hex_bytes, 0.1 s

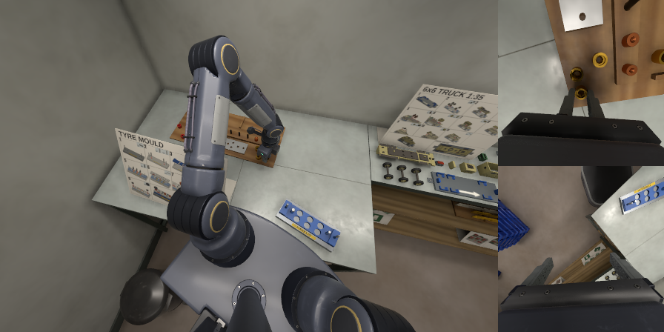R 558 417 -13, 0 100 0, -62 0 78, 110. L 81 761 457, -1 100 0, 56 1 83, 23. Base. Head 35 61. Camera 1574, 0 88 48, 100 0 0

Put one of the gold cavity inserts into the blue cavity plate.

8008008008008008000007FD7F979B800800800FFF800800800800800
